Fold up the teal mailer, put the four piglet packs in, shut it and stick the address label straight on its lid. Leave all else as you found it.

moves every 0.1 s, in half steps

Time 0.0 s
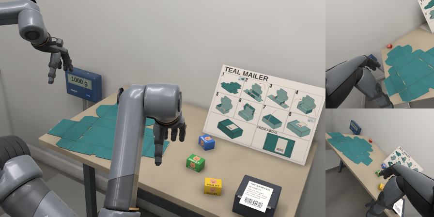C528 R508635441499600500525500597096t517487622i529606624m506607625r482607621e477650362 L416624536500600501474501403096t517513622i529394623m506393625r482393621e321580496

hold
Rm500498500
Rm500481499r501490501
Rm500456486r504458495
Ri500499500m500445464r505437468
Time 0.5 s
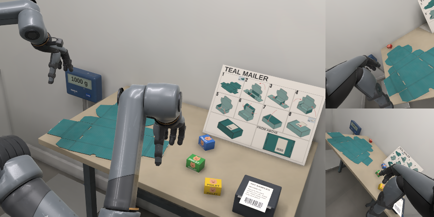C528 R508635441499600500525500597086t517487622i529606624m506573617r485577620e477650362 L416624536500600501474501403096t517513622i529394623m506393625r482393621e321580496

Rm500459458r504449449
Rm500482469r501477454
hold
Rm500498494
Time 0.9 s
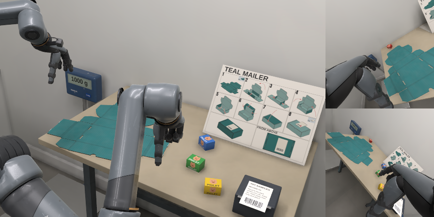C528 R508635441499600500525500597071t517487622i529605624m506544579r487540569e477650362 L416624536500600501474501403096t517513622i529394623m506393625r482393621e321580496

Rm500500496r500500498
Lm500502500
Lm500519499r501511502
Lm500544486r504542495
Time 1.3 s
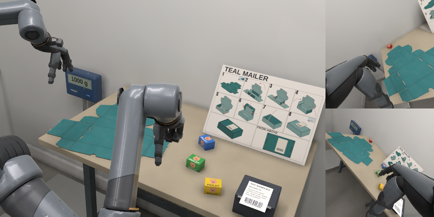C528 R508635441499600500525500597071t517487622i529605624m506544575r487540567e477650362 L416624536500600501474501403096t517513622i529394623m506399625r482396622e321580496

Li500501500m500555464r505563468
Lm500541458r504551450
Lm500518469r501523457
hold
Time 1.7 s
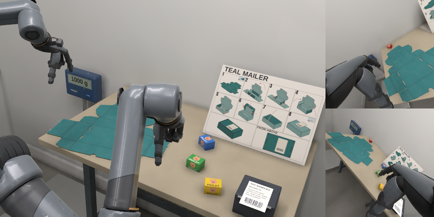C528 R508635441499600500525500597071t517487622i529605624m506544575r487540567e477650362 L416624536500600501474501403071t517513622i529395624m506455582r487460577e321580496

Lm500501494r500501493
Lm500500496r500500495
Lm500500497r500499496 B502500494
B506500480
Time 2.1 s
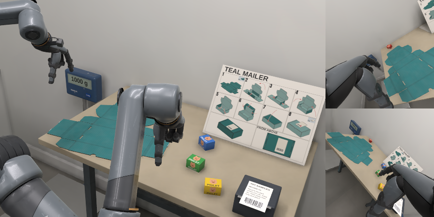C528 R509635440499600500526500597071t517487622i529605624m506544575r487540567e477650362 L418624536500600501473501404071t517513622i529395624m506456575r487460567e322580496

R502500499 B510500461
L506502500 B514499446
B517499439
R503502497 B517499441
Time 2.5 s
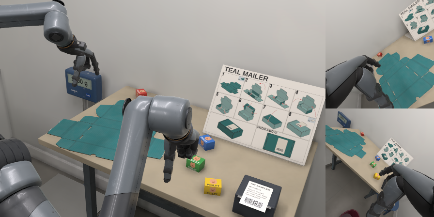C528 R516635425499600500539500592071t517487622i529605624m506544575r487540567e473650352 L439625532500600501460501408071t517513622i529395624m506456575r487460567e339580507

B514499451
B510500465
B505500484
R497498503 L494498502
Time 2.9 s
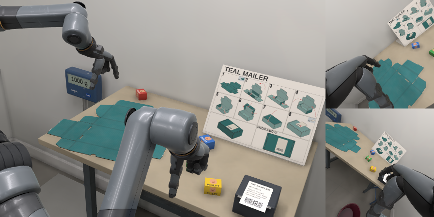C528 R520635412499600500549500587071t517487622i529605624m506544575r487540567e469650344 L456625527500600501450500413071t517513622i529395624m506456575r487460567e354580513

hold
hold
hold
hold
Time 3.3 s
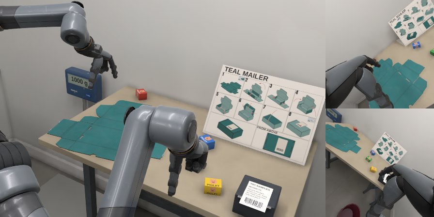C528 R520635413499600500549500587071t517487622i529605624m506544575r487540567e469650344 L455624528500600501451501413071t517513622i529395624m506456575r487460567e353580513

hold
hold
hold
L501502497497500499500
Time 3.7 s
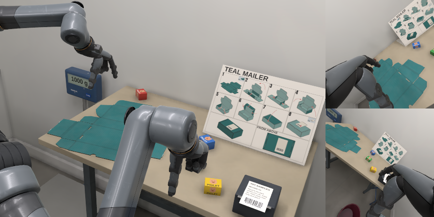C528 R520635413499600500549500587071t517487622i529605624m506544575r487540567e469650344 L455624528500600500451500413071t517513622i529395624m506456575r487460567e353580513

L509508488494502496500
L521518475486504490500
L533526461475504484500
L542532446466504476500e504532511
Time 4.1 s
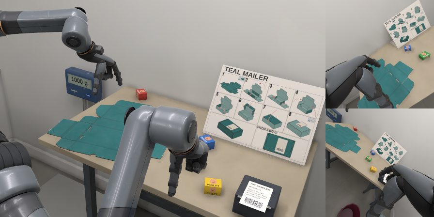C528 R520635413499600500549500587071t517487622i529605624m506544575r487540567e469650344 L459628522507599490448495414071t517513622i529395624m506456575r487460567e354584514

L550530433455504469500e502538512
L556524420445502465500e503550514
L562512414436498459500e504568516
L565496415426492454500e499574515
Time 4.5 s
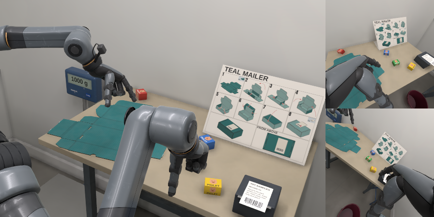C528 R520635413499600500549500587071t517487622i529605624m506544575r487540567e469650344 L474632502534578447443473423071t517513622i529395624m506456575r487460567e355594517

L562476424414484450500e494580513
L556454448405476449500e491590512
L550440480395468451500e493600505
L541422519382458449500e489604498
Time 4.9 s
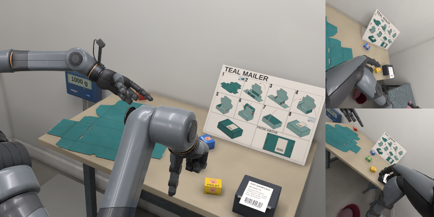C528 R520635413499600500549500587071t517487622i529605624m506544575r487540567e469650344 L487619492565509424441443443071t517513622i529395624m506456575r487460567e354612519

L524402560360450453500
L497384597340452458500
L469396632328458460500
L443430661328464458500
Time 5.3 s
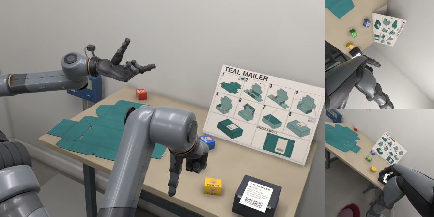C528 R520635413499600500549500587071t517487622i529605624m506544575r487540567e469650344 L485594518571430493430429506071t517513622i529395624m506456575r487460567e351634516

L422476683327468456500
L403526690329472455500e478594457
L391572682336474451500e477586455
L386606660345474447500e479582448
